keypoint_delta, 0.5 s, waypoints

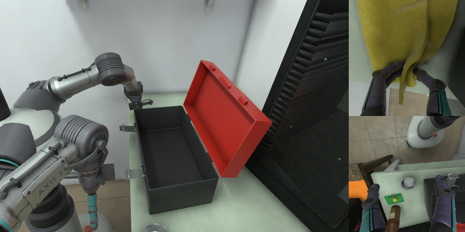R -132 413 272, 0 100 0, -18 0 98, 83, tips 0 -50 96, 8 49 97, -8 49 97. L -118 617 841, 11 99 13, 23 10 -97, 12, tips 0 13 95, 8 -10 96, -8 -10 96. Camera 634, 4 57 82, 100 -6 0

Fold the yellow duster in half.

R500500500t500500500i500500500m500500500 L501498496501500492498498507t500502501i500495501m500495501
